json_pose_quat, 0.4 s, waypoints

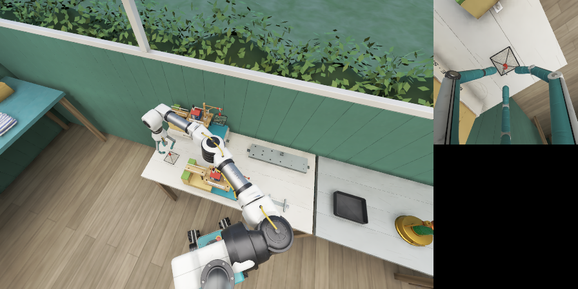R 669 116 143, -1 0 -100, 20 98 0, 44, tips 0 -28 200, 24 14 200, -24 14 200. Base. Camera 56 -23 1111, 48 -16 -86, -31 -95 0
{"arm": {"position": [0.669, 0.116, 0.143], "rotation": [0.005, -0.099, -0.995, 0.000], "gripper": 0.044, "thumb": [0.000, -0.028, 0.200], "index": [0.024, 0.014, 0.200], "middle": [-0.024, 0.014, 0.200]}, "base": [0.000, 0.000, 0.000]}

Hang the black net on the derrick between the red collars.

{"arm": {"position": [0.670, 0.115, 0.065], "rotation": [0.002, -0.103, -0.995, 0.001], "thumb": [0.000, -0.029, 0.200], "index": [0.025, 0.014, 0.200], "middle": [-0.024, 0.015, 0.200]}}
